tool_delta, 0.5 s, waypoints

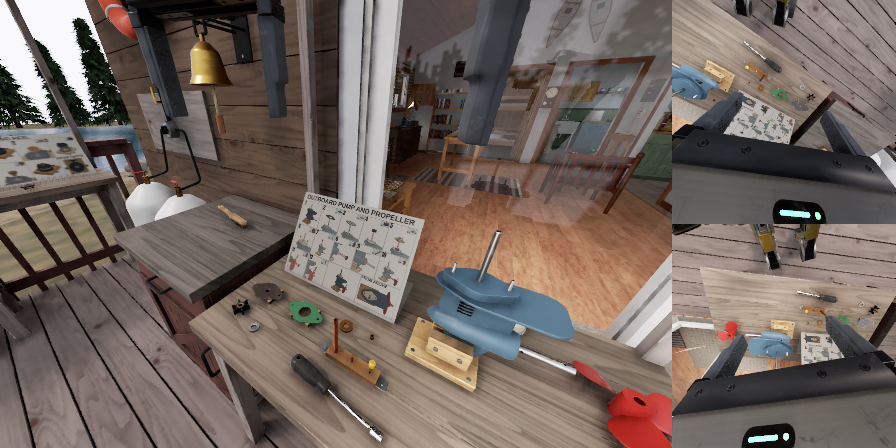R 131 5 111, 0 100 0, -97 0 24, 110. L -115 -2 260, 0 100 0, -97 0 24, 110. Base. Head 14 28. Camera 539, 0 46 89, 100 0 0

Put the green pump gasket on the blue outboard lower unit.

R498498500500500500500 L498499501500500500500 B530497365
